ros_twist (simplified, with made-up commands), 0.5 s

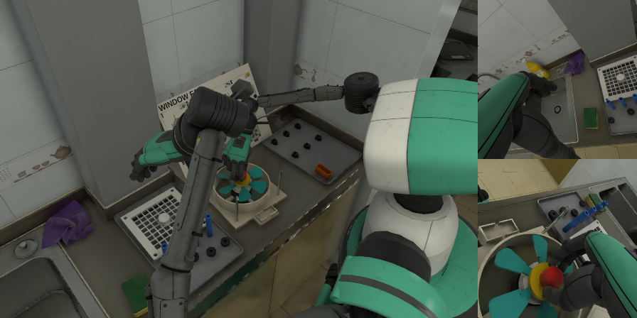R 507 -219 875, -1 1 -100, -14 99 1, 27, tips 16 25 125, 24 67 126, 7 67 125, -10 40 66, -21 39 59. L 425 173 1246, 0 0 -100, -100 0 0, 96, tips 15 12 123, 21 -106 124, 4 -106 125, -13 -107 122, -28 -104 102. Base. Camera 110 507 1719, 36 -63 -69, -87 -49 1

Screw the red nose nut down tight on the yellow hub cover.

right_twist: {linear: {x: 0.000, y: 0.000, z: 0.001}, angular: {x: 0.00, y: 0.01, z: -1.05}}
right_gripper: {position: 0.009}
right_thumb: {thumb_x: 0.002, thumb_y: 0.022, thumb_z: -0.006}
right_index: {index_x: -0.002, index_y: -0.011, index_z: -0.003}
right_middle: {middle_x: -0.002, middle_y: -0.012, middle_z: -0.004}
right_ring: {ring_x: 0.000, ring_y: 0.000, ring_z: -0.009}
right_little: {little_x: 0.001, little_y: 0.001, little_z: -0.009}
left_twist: {linear: {x: 0.000, y: 0.000, z: 0.000}, angular: {x: 0.00, y: 0.00, z: 0.00}}
left_gripper: {position: 0.096}
left_thumb: {thumb_x: 0.000, thumb_y: 0.000, thumb_z: 0.000}
left_index: {index_x: 0.000, index_y: 0.000, index_z: 0.000}
left_middle: {middle_x: 0.000, middle_y: 0.000, middle_z: 0.000}
left_ring: {ring_x: 0.000, ring_y: 0.000, ring_z: 0.000}
left_little: {little_x: 0.000, little_y: 0.000, little_z: 0.000}
cmd_vel: {linear: {x: 0.000, y: 0.000}, angular: {z: 0.000}}
